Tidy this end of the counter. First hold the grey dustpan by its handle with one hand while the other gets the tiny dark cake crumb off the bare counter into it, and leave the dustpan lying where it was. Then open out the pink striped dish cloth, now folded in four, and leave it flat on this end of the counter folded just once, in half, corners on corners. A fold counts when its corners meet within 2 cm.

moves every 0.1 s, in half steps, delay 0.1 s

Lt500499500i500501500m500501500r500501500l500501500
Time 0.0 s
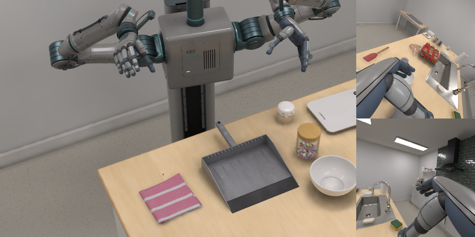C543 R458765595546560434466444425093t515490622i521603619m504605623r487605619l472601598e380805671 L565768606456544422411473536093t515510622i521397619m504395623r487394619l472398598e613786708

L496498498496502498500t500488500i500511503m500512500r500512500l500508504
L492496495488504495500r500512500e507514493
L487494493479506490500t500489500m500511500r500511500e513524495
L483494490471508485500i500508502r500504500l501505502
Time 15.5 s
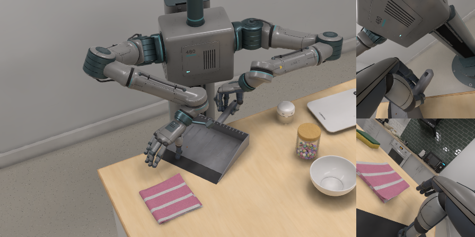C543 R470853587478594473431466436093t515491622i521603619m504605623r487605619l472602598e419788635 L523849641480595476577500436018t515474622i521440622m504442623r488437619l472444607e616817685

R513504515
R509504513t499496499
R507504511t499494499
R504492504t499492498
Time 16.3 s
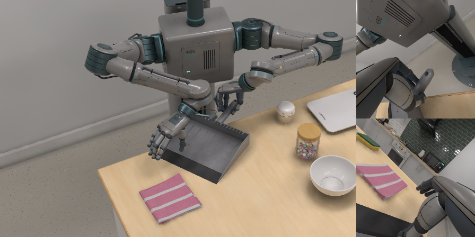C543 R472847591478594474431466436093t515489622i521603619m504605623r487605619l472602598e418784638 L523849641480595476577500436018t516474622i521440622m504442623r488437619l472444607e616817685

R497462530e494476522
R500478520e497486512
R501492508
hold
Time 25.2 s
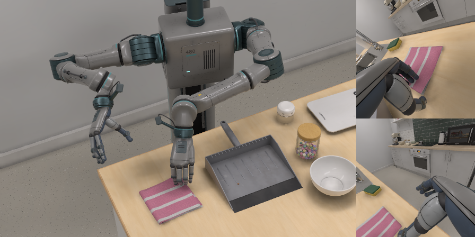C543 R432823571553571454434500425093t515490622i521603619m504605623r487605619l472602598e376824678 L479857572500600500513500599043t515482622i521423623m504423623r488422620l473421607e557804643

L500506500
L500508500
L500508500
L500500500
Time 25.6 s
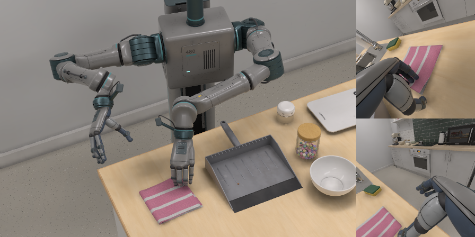C543 R432823571553571454434500425093t515490622i521603619m504605623r487605619l472602598e376824678 L479858572500600499513501599043t515482622i521423623m504423622r488422620l473421607e557804643

hold
hold
hold
Lm500500501
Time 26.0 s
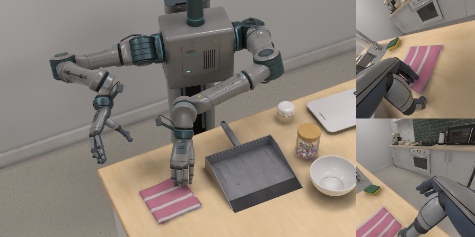C543 R432823571553571454434500425093t515490622i521603619m504605623r487605619l472602598e376824678 L479858572500600500513500599043t515482622i521423623m504423623r488422619l473421607e557804643

hold
Lt500496500i500505500m500504500r500505500l500512501
L500500500498500500500m500506500l500513501
L500498502494500501500t500496500r500505500
L500498500494500501500t500497500i500504500m500505500r500505500l500506500
L500498500t500497500i500504500m500506500r500505500l500505500
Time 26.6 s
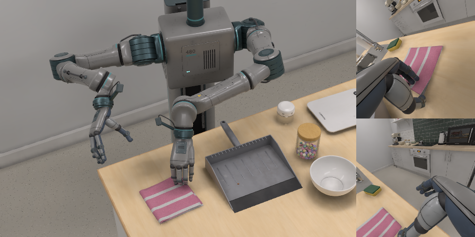C543 R432823570553571454434500425093t515490622i521603619m504605623r487605619l472602598e376824678 L479858572499600497513503599034t515478622i521428623m504428623r488428620l473433608e558803644

Lt500497500i500504500m500506500r500505500l500505500
Lt500496500i500504500m500506500r500505500l500505500
Lt500496500i500504500m500506500r500505500l500505500
Lt500496500i500504500m500506500r500505500l500505500
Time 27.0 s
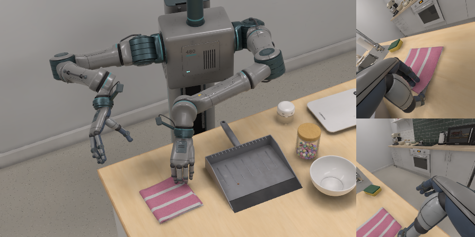C543 R432823570553571454434500425093t515490622i521603619m504605623r487605619l472602598e376824678 L479858572499600496513504599024t515474622i521433623m504436623r488434620l472440608e558803644

Lt500496501i500504500m500506500r500505500l500506499
Lt500496500i500504499m500506499r500505500l500505499
Lt500495500i500505499m500506499r500505500l500505499
Lt500494500m500505500r500505500l500504499
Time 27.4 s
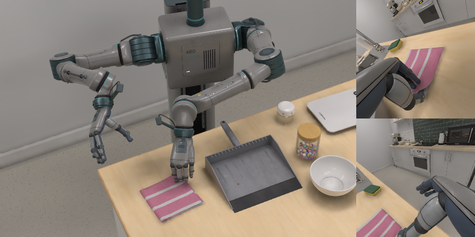C543 R432823570553571454434500425093t515490622i521603619m504605623r487605619l472602598e376824678 L479858572499600496513504599013t515469622i521439622m504443623r488441620l472447607e558803644

Lt500495500i500501500m500504500r500505500
L500498500t500495500m500505500r500505500
Lt500494500m500505500r500505500
Lt500494500i500501500m500505500r500505500
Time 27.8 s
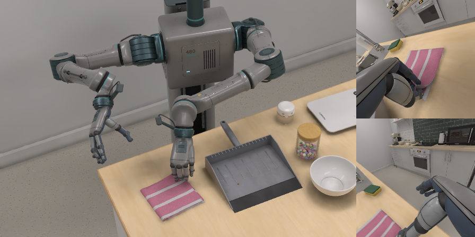C543 R432823570553571454434500425093t515490622i521603619m504605623r487605619l472602598e376824678 L479857572499600496513504599003t515463622i521440622m504449623r488447620l472450606e558803644

Lt500494500i500496501r500505500
L500498500t500493499
Lt500493499
Lt499492499
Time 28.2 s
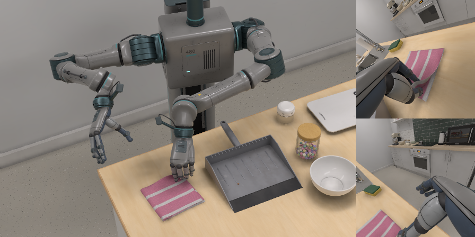C543 R432823570553571454434500425093t515490622i521603619m504605623r487605619l472602598e376824678 L479857572499600496514504599001t516459623i521437623m504449624r488452620l472450606e558803644

Lt500491496i500505499m500505497r500498500l500499501
L500498500t501483492i500510498m501508496r500499500
L500492500t503476487i500514497m501511495
L500486500t502478488
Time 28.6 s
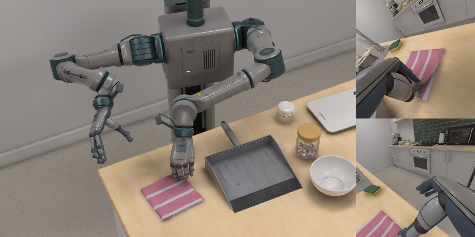C543 R432823570553571454434500425093t515490622i521603619m504605623r487605619l472602598e376824678 L479857572499600496514504599000t517455622i521440622m503449624r488451620l472449606e558802644

L500476500l500501500
L500468500
L500476500
hold
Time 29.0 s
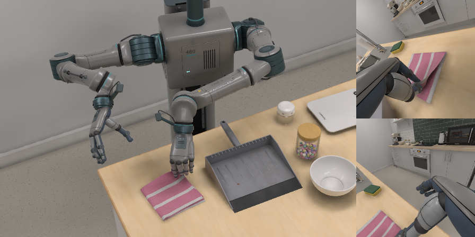C543 R432823570553571454434500425093t515490622i521603619m504605623r487605619l472602598e376824678 L479851572499600496513504599000t517454622i522441622m502453623r488452620l472450606e558800645

hold
hold
Rt500511500i500491503m500489500r500489500l500493504 L493488491496500498500
Rt500512500i500489503m500488500r500488500l500492504 L484472482490498497500e476498498
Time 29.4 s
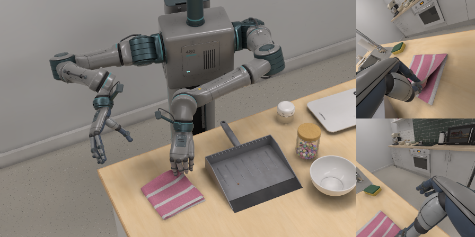C543 R432823570553571454434500425093t515493622i521601620m504603623r488603620l472600599e376824678 L478850571500600495514505599000t517454622i522441622m502453623r488452620l472450606e556799645

Rt500511500i500489503m500489500r500489499l500491504 L476458476486498497500
Rt500512500i500489502m500488500r500490499l501491503 L473450471484500496500
Rt500511500i500490501m500488500r500489500 L471438467480498496500
Rt500510500i500486501m500488500r500487500l500496502 L473430465478498496500
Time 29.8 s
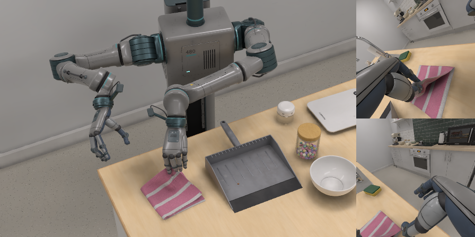C543 R432823570553571454434500425063t515509622i521586623m504586623r488587619l472588604e376824678 L473839565503599484512516598000t517454622i522441622m503453623r488452620l472450606e548796645

Rt500506500i500489500m500489500r500488500l500497501 L477422466480498496500e457486508
Rt500505500m500495500r500495500l500495502 L481414466480498496500e459486510
Rt500505500i500501500m500496500r500497500l500493502 L489410473480498496500e467480513
Rt499500500i500498500m500499500l500492502 L500412482480498496500e481474514
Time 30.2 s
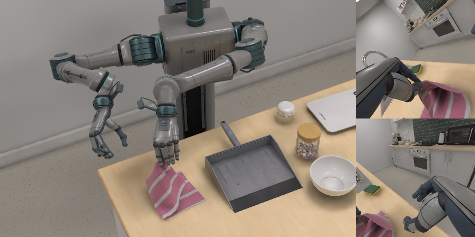C543 R432823570553571454434500425045t515516622i521576623m504577623r488577619l472583606e376824678 L469821557506595470512529595000t517454622i522441622m503453623r488452620l472450606e539792647

Rt500505499i500493499m500495499 L513410489480498496500e499470514
Rt500501500i500498500m500499500r500499500 L522410496482500496500e511468513
Rt500501500i500499500 L528412499482500496500e519466514
Rt500501500i500503500 L530414503482498496500e519468516
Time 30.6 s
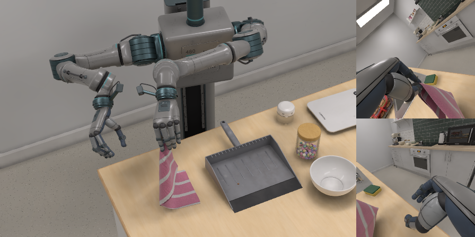C543 R432823570553571454434500425040t515518622i521574623m504574623r488576619l472577607e376824678 L473801555510590457512542590000t517454622i522441622m503453623r488452620l472450606e541786651

Rm500501500 L524426504486498497500e513474513
R502500502 L518438504488498497500
R519506510 L516446504490498497500
R540512520 L514446505490500497500
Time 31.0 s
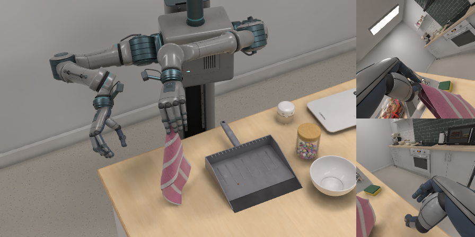C543 R434823571553571454434500425040t515520622i521575623m504575623r488576619l472577607e376824678 L478786556512585449512550586000t517454622i522441622m503453623r488452620l472450606e543780654

R560516528 L514446505488500497500
R569520535 L514448505488500497500
R573522537 L510458503490500499500e503492506
R571520535 L508466503494498499500e500496504
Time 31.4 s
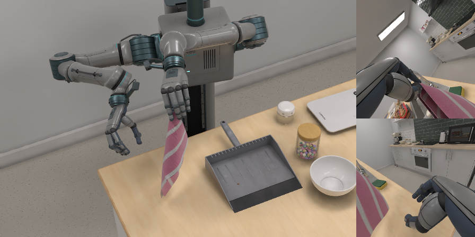C543 R448827579553571453434500425040t515520622i521575623m504575623r488576619l472577607e377821675 L480775557514580442513556581000t517454622i522441622m503453623r488452620l472450606e544777656

R558516528 L504482500
R542512520 L500494500498500500500
R523508512
hold
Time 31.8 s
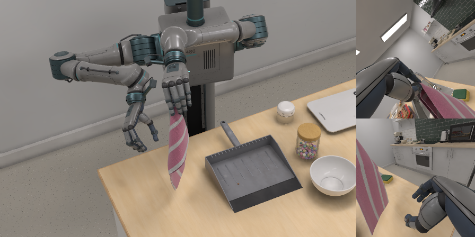C543 R458830583553571453434500425040t515520622i521575623m504575623r488576619l472577607e378818672 L481773557514580441513558581000t517454622i522441622m503453623r488452620l472450606e544776656

hold
hold
hold
hold
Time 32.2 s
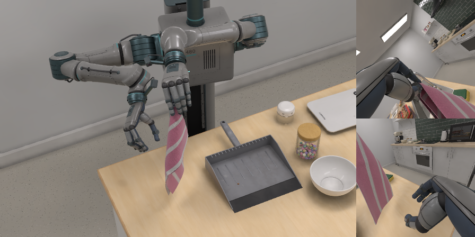C543 R458830583553571454434500425040t515520622i521575623m504575623r488576619l472577607e378818672 L481773557514579441513558581000t517454622i522441622m503453623r488452620l472450606e544776656

hold
hold
hold
hold
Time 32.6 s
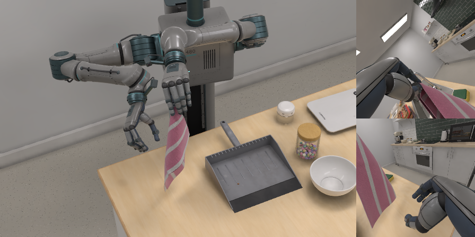C543 R458830583553571454434500425040t515520622i521575623m504575623r488576619l472577607e378818672 L481773557514579441513558581000t517454622i522441622m503453623r488452620l472450606e544776656

hold
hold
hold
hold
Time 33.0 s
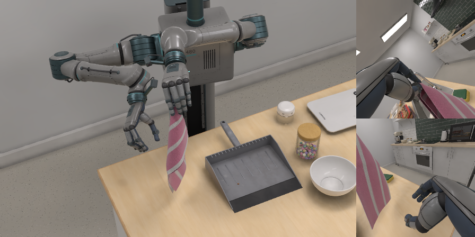C543 R458830583553571454434500425040t515520622i521575623m504575623r488576619l472577607e378818672 L481773557514580441513558581000t517454622i522441622m503453623r488452620l472450606e544776656

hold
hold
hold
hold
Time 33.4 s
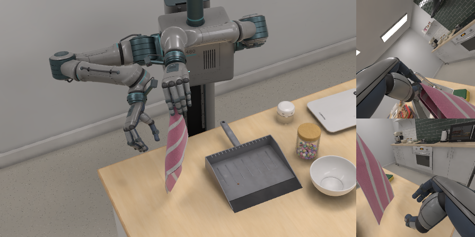C543 R458830583553571454434500425040t515520622i521575623m504575623r488576619l472577607e378818672 L481773557514580441513558581000t517454622i522441622m503453623r488452620l472450606e544776656

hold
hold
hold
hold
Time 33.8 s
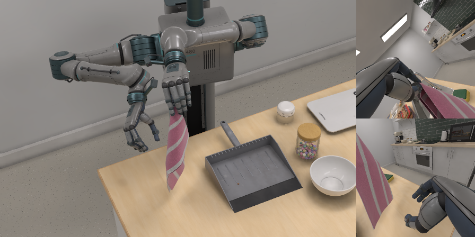C543 R458830583553571454434500425040t515520622i521575623m504575623r488576619l472577607e378818672 L481773557514580441513558581000t517454622i522441622m503453623r488452620l472450606e544776656

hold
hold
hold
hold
